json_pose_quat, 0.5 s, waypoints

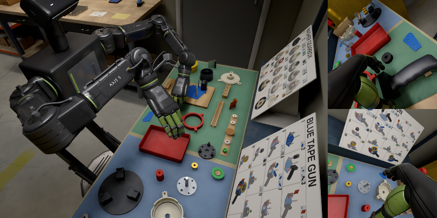R 505 -98 271, 0 -1 -100, 90 -43 0, 96, tips 15 -12 123, 21 106 124, 4 106 125, -13 107 122, -28 104 102. L 411 214 53, 0 0 -100, 1 100 0, 73, tips 14 -2 124, 24 -91 125, 7 -91 125, -10 -40 66, -21 -39 59. Base. Camera 713 -524 799, -33 63 -70, 92 40 -7
{"right": {"position": [0.505, -0.098, 0.271], "rotation": [0.002, 0.846, 0.534, -0.003], "gripper": 0.096, "thumb": [0.015, -0.012, 0.123], "index": [0.021, 0.106, 0.124], "middle": [0.004, 0.106, 0.125], "ring": [-0.013, 0.107, 0.122], "little": [-0.028, 0.104, 0.102]}, "left": {"position": [0.411, 0.214, 0.053], "rotation": [0.001, -0.003, -1.000, 0.002], "gripper": 0.073, "thumb": [0.014, -0.002, 0.124], "index": [0.024, -0.091, 0.125], "middle": [0.007, -0.091, 0.125], "ring": [-0.010, -0.040, 0.066], "little": [-0.021, -0.039, 0.059]}, "base": [0.000, 0.000, 0.000]}

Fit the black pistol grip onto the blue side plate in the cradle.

{"left": {"position": [0.411, 0.214, 0.044], "rotation": [0.000, -0.003, -1.000, 0.002], "gripper": 0.062, "thumb": [0.015, -0.008, 0.124], "index": [0.024, -0.085, 0.125], "middle": [0.007, -0.086, 0.125]}}
